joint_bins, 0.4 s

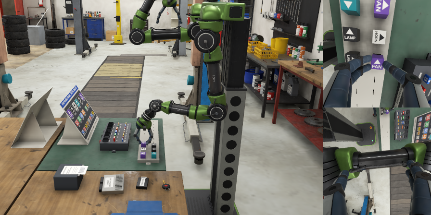R joints 0 78 130 0 112 0, 258 -223 1500, 0 0 -100, 100 0 0, 126, tips 0 -75 146, 12 74 147, -12 74 147. L joints -18 -18 112 -17 -56 -159, 410 150 839, 2 5 -100, 100 0 2, 23, tips 0 20 145, 12 -20 146, -12 -20 146. Torso joints 701. Base. Camera 358 1816 1647, -3 -94 -33, -100 2 2

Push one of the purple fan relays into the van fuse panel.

128 128 128 128 128 128 255 128 128 128 128 128 128 128 128 128 102 119 132 86 172 156 15 128 125 128 128 130 127 128 131 128 128 128 128 128
